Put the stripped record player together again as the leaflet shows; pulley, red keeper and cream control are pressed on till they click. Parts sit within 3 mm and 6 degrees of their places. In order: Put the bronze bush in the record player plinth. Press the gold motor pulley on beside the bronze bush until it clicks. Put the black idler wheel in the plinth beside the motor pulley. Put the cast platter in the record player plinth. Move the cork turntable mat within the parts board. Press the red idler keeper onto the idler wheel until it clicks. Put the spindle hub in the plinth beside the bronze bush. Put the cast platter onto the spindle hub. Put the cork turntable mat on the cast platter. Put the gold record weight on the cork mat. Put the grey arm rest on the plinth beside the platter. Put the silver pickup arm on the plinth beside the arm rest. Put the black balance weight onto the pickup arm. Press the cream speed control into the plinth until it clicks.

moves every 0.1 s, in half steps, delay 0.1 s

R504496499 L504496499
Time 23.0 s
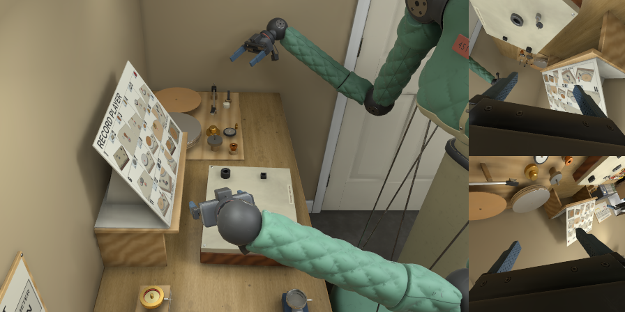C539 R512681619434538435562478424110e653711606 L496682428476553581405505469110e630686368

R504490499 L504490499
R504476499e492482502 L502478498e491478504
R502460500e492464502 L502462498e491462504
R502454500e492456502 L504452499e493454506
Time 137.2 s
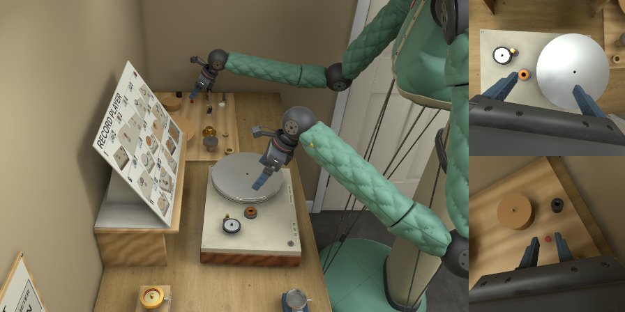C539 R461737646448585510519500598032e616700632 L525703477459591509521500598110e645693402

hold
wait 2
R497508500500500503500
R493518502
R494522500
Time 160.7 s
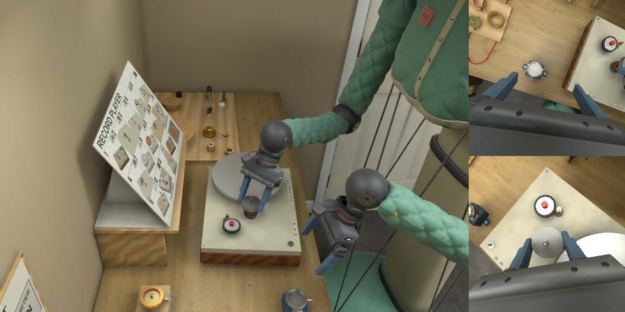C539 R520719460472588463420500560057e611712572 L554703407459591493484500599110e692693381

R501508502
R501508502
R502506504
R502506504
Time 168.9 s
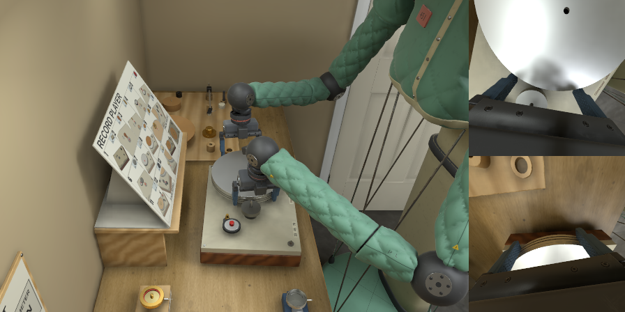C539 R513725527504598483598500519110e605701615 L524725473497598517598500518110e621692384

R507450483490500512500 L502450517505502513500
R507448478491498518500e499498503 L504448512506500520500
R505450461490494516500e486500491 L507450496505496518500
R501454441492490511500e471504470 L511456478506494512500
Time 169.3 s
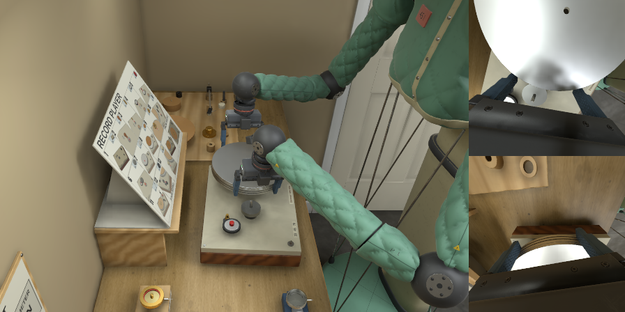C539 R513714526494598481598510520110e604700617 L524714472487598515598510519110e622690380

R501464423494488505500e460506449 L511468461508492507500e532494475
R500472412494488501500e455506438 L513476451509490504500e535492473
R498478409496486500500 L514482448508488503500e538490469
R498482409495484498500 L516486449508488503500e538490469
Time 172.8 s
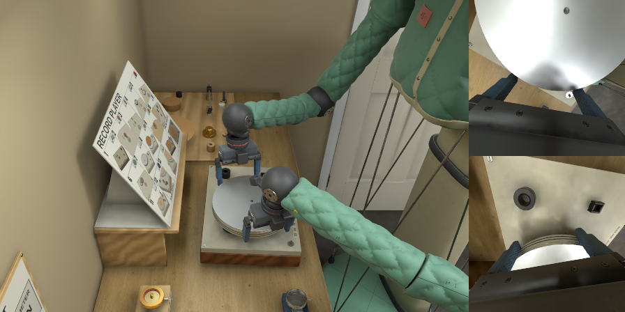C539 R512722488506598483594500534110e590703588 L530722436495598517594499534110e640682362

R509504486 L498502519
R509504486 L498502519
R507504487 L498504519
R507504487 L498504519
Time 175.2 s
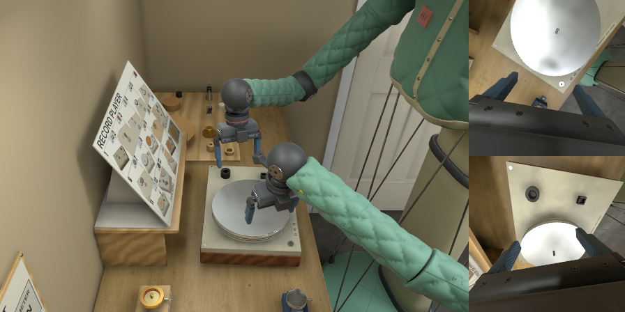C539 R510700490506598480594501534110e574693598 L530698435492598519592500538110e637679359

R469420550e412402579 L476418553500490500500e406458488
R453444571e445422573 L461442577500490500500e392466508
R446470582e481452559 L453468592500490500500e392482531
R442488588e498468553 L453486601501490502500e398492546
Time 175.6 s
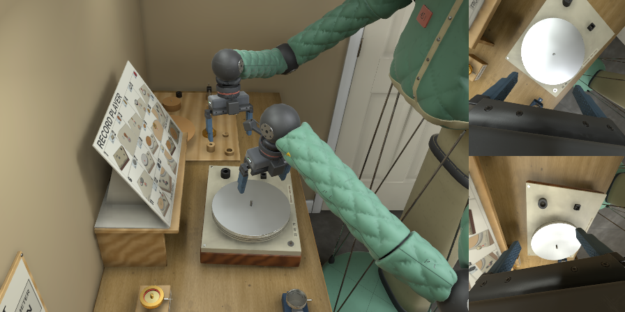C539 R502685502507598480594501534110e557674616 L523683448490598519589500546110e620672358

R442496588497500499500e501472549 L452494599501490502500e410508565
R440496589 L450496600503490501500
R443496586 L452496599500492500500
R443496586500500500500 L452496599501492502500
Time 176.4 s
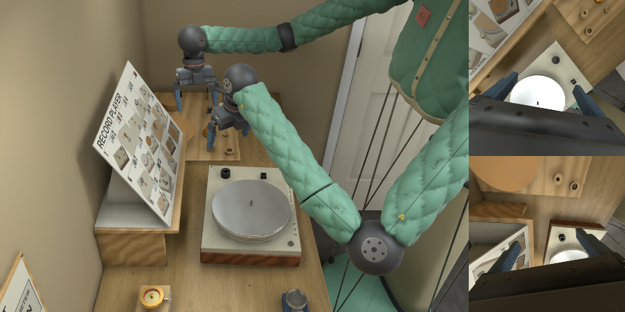C539 R475685540508597478594500534110e559662637 L500682492487598518581500558110e585676391

R444496583 L452496594501492502500
R441496582 L452494594501490502500
R443496581e486472512 L453496592501490502500
R443494581e485472510 L451496593503492501500
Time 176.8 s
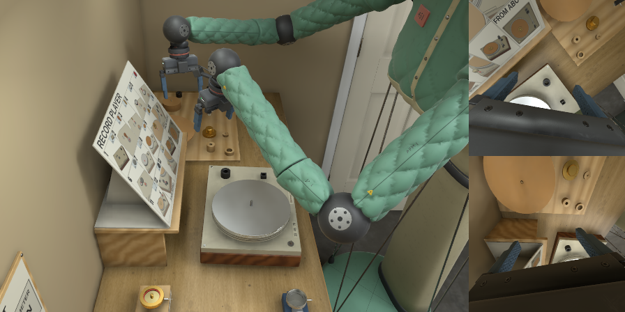C539 R460685562508597478594500534110e558654645 L487682516485598517576501564110e570675416

R443494581498500501500e481476503 L452496594503492501500
R444496583e479478498 L454496594501490502500
R444496583e475476495 L452496594501490502500
R445500580 L451498593502492504500
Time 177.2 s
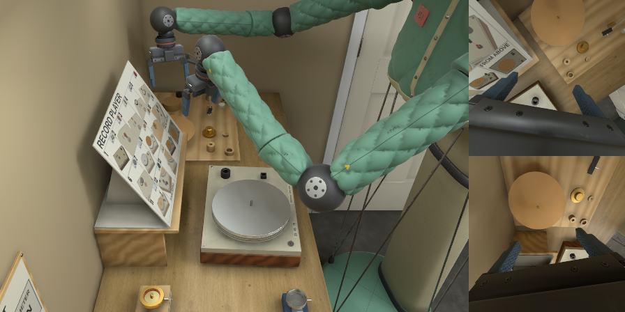C539 R448685578509597477594500534110e557650647 L478682535485597516572500569110e563672431

R445512580500500500500 L453514592502490504500
R448532574 L457532583501488502500
R462558553 L469562561501488502500
R477582534 L481588537502490504500
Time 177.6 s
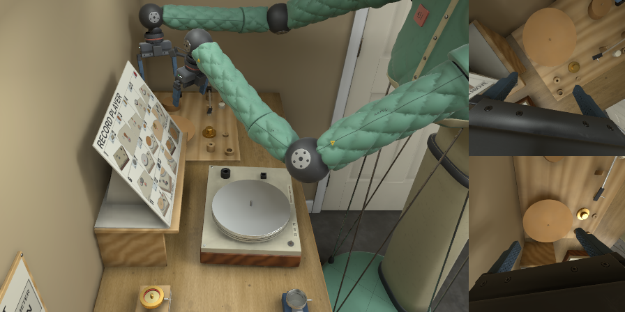C539 R435693597509597476594500534110e552646646 L466690556482597515566500575110e557667454

R491598514 L492604515502490504500
R500598500 L500604500501490502500
R504594495498502501500 L504604494501490502500
R504590498 L504600494501492502500
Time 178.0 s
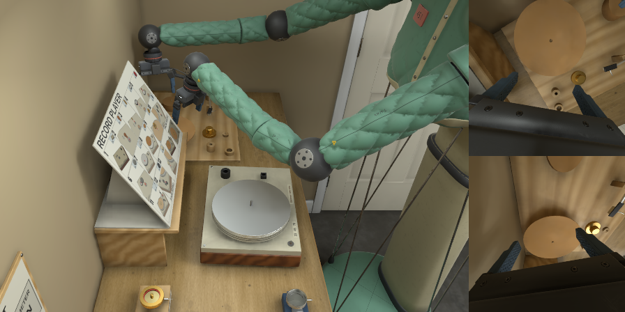C539 R433712599509597476594500534110e553651642 L465710559480597514561501579110e561671457

R504576500 L503584496501494502500
R504554498 L502560499501496502500
R502530499 L504536498500496500500
R504514498 L503518496
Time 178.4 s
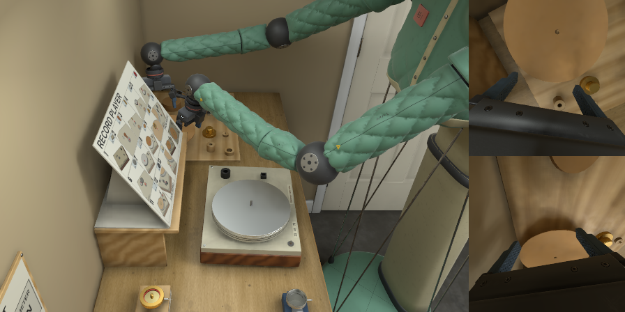C539 R433728599509596475594500534110e553657637 L465728558479597514557501582110e566676460

R503502496 L501502497
R504500498 L504500498
hold
R502496499
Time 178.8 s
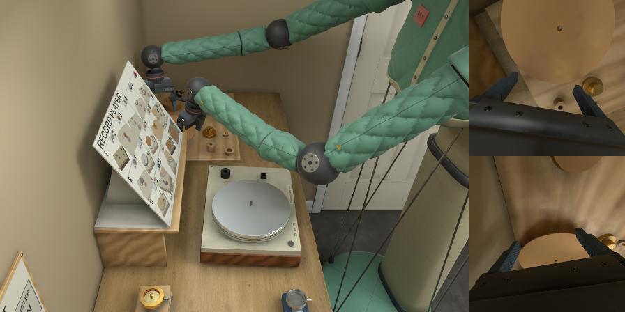C539 R433730599509596475594500534110e553658636 L465729558479597513557501582110e567677460

hold
hold
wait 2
R504494498 L503494496
R504494495 L504494494
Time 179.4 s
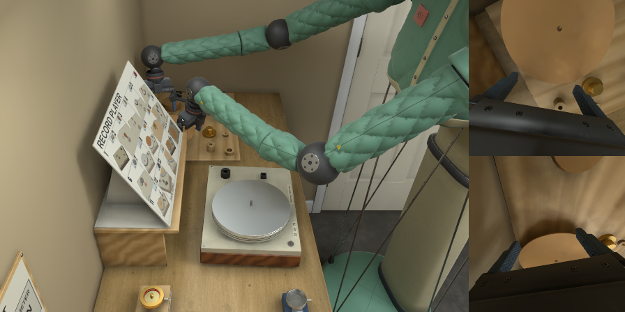C539 R433729599509596475594500534110e553657636 L465729558479597513557501582110e567677460

hold
hold
hold
R507508496 L502510499503500501500
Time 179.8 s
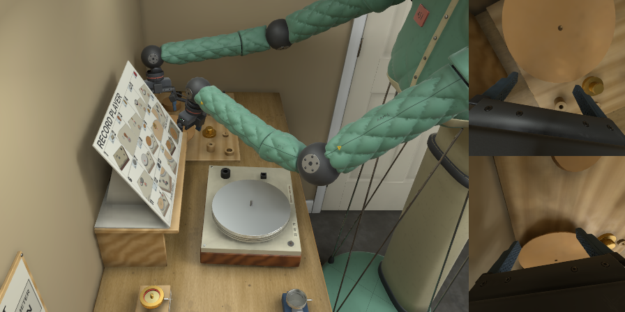C539 R433729598509596475594500534110e553658636 L465729558479597513557501582110e567677460

R509518495500498500500 L503520501
R509522495 L504524500
R505518497 L503518501
R505514497 L503514501
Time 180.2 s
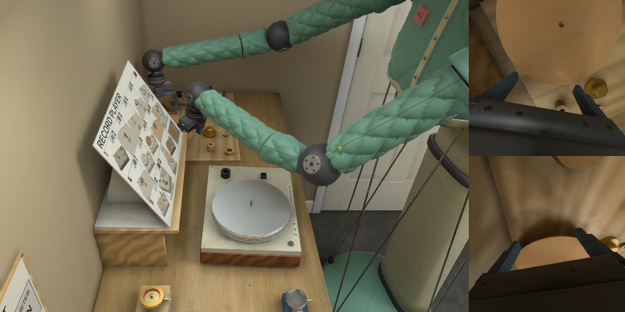C539 R434735598509596475594500534110e554659634 L465734558479597514557500582110e568678461

R503506496 L503508501
R504500494 L501502502
R507496492 L498498505
R509496491 L496496506
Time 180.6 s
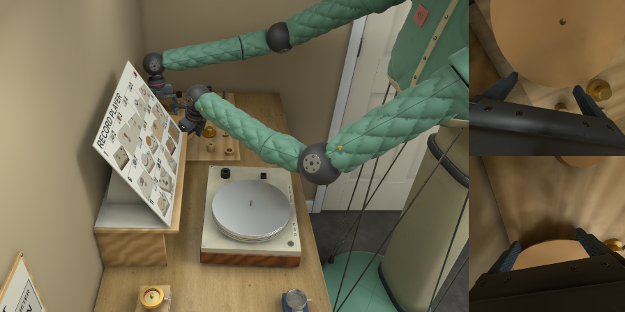C539 R435736597509596475594500534110e554660634 L465736559479597514557500582110e568678462

R509496491 L496496506
R510496488 L496494506
R511498487 L495494507503500501500
R511498486
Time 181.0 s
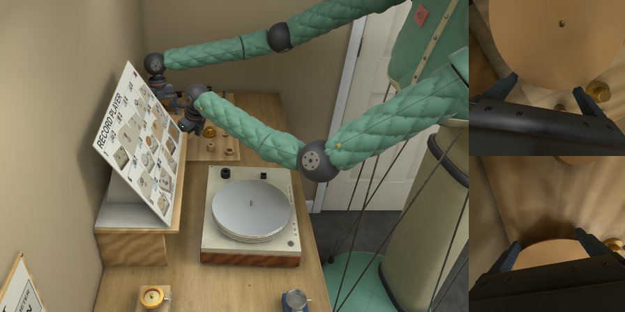C539 R435736597508597476594501533110e555660634 L464736559480597514556500583110e567677463

R511500486499498498500
hold
hold
Re487512466
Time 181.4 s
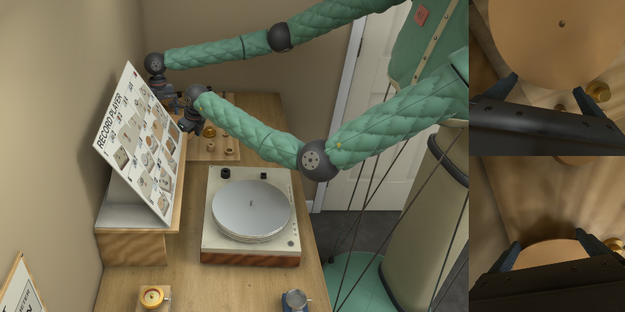C539 R435735597508597477594501533110e555660635 L464737559480597514556500583110e567677463

Re492526454
Re494534445
Re492536441
Re491534439
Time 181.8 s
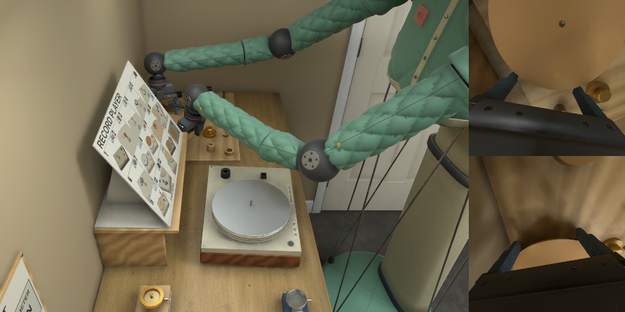C539 R435735597507597477594501533110e556665630 L464737559480597514556500583110e567677463

Re490532438
Re489528436
Re487520444
hold
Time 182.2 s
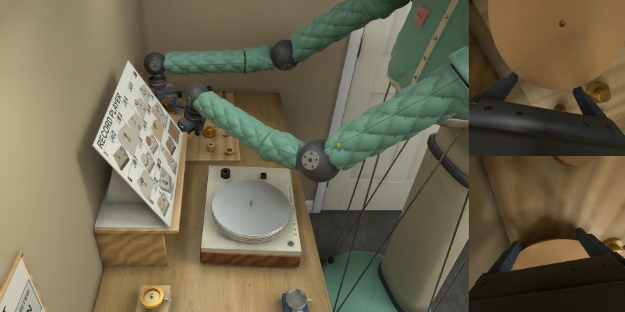C539 R435735597508597477594501533110e558673622 L464737559480597514556500583110e567677464

hold
R511484487498498501500 L496478509503500505500
R511468487496498506500 L496464509501500511500e487486505
R511458486495496512500 L496460506501500520500
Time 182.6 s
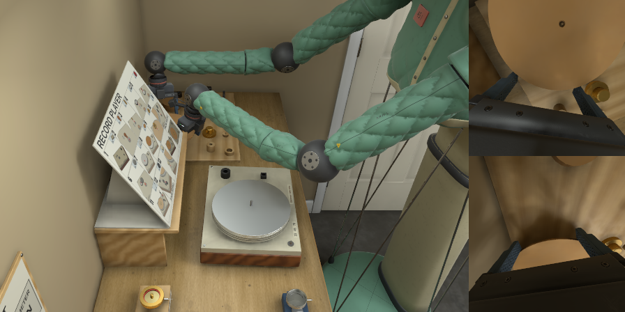C539 R435732597504597477594504533110e560675621 L464734559477597513556502583110e567677462

R517454485494496519500 L501462506499500525500
R534454483495498516500 L517460502499502521500
R554460479495498507500 L538458499502502512500
R569468476 L552460496504502507500
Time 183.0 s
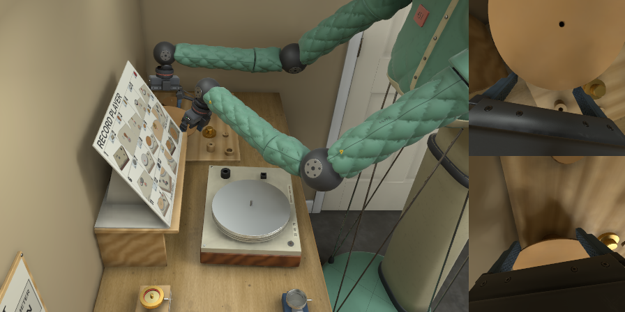C539 R439723596493597475593515533110e567678626 L467728558466593511556510583110e569679457

R575476475 L560466494
R578478473 L564468494
R581478474496498497500 L566470493
R581480474 L566470493502504504500e517512476
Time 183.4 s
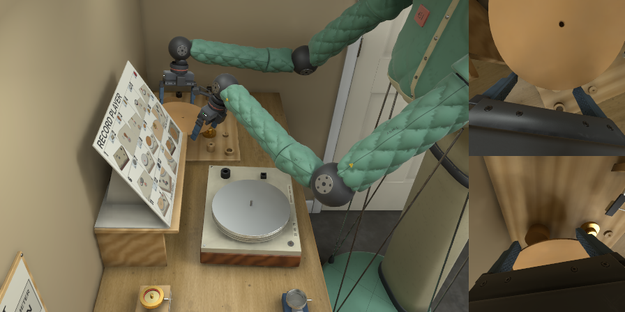C539 R453717593492596474593516532110e579682632 L482722555465593511555511582110e575685449

R581480474 L566470493
R579478470 L564470489
R577480467498498496500 L562472486503504501500
R576482459 L561474480
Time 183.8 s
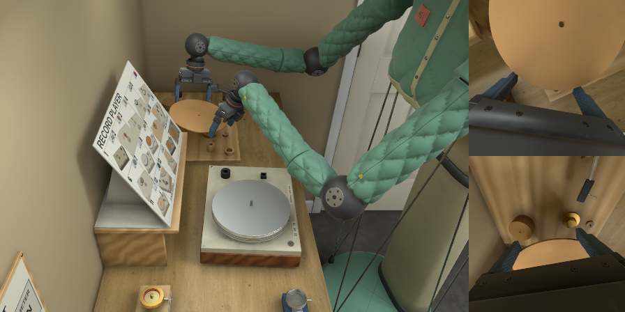C539 R470712589492596474594516531110e594686637 L498716551465593511556512582110e583690439

R574482451 L560474472
R570484444 L555478463
R565488438496498497500 L550480456503504501500
R556490430 L541484448e519502445
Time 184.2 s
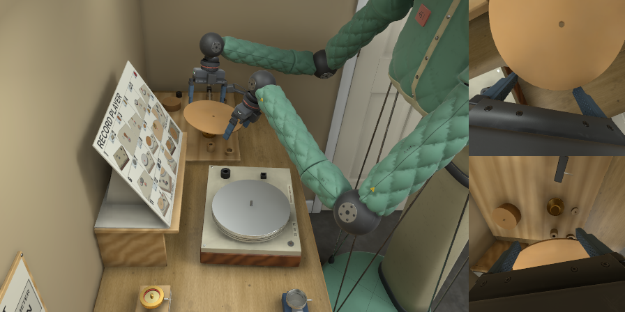C539 R483708580492596475594516530110e602689637 L511712542465593511557512581110e590694429

R549494425 L534488444
R542496420 L527490439504504503500
R537498418496498497500 L522492437
R536500416 L521494435503504501500
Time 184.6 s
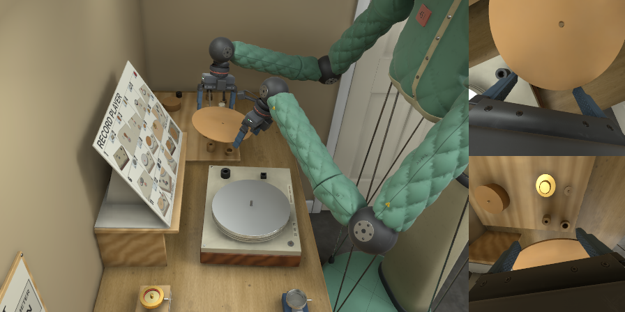C539 R491707565491596474594516529110e604694631 L518711527465593512558511581110e596694414

R533500416e490518463 L518494434
R530500415 L516494435
R530500415 L516494435502504504500
R532500414 L517496433
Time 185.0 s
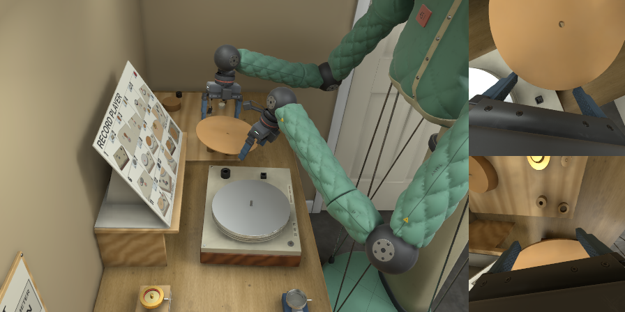C539 R495707552491596474594516529110e603696625 L522711513466593512558511581110e602693404

R532500414496498497500 L517496433
R533500416 L517494433e525478435
R531500416 L516494435503504501500
R530502415499496494500 L518496434
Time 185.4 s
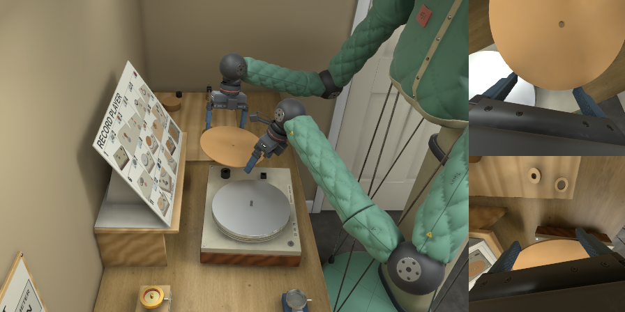C539 R500707534491596474595516527110e603701614 L527711495466593512559511580110e611689385

R530502415498496492500 L518494434504502498500
R530502415498496492500 L518494434503502496500
R531502416500496491500e478510444 L518494434503504496500
R530502415500496491500e470502455 L518494434503504496500
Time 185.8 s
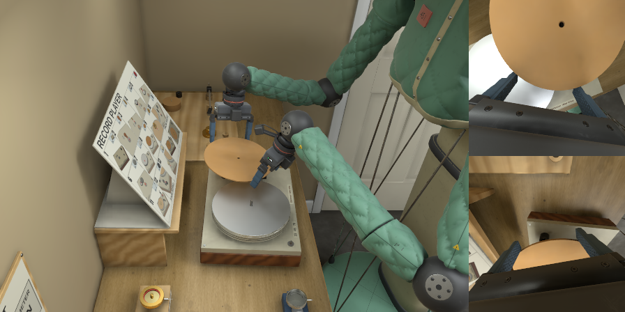C539 R504708520495597474595513528110e601703605 L531710481469594513559509580110e618685375

R530502415498496492500e459492472 L518494434503502496500
R531502416497496490500e453488479 L519494436502502495500
R532502418497496490500e449486479 L520494438504504494500
R530502419498496492500e458492463 L518494439504504495500
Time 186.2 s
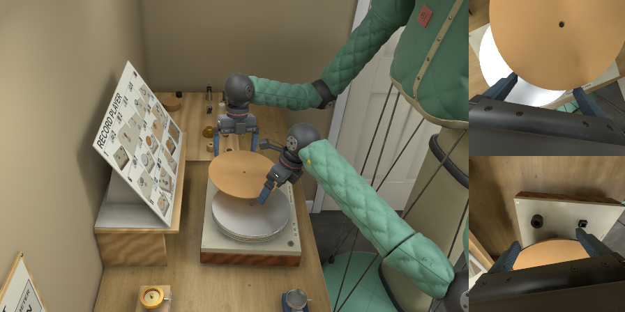C539 R509708501500597475596507527110e591701599 L536710463475596514559504580110e628676359

R529502422498496492500e473502444 L517496442503502496500
R529506425498496492500 L516498444503502496500
R527510434498496492500 L514504452503504496500
R520514456498496492500 L508508476
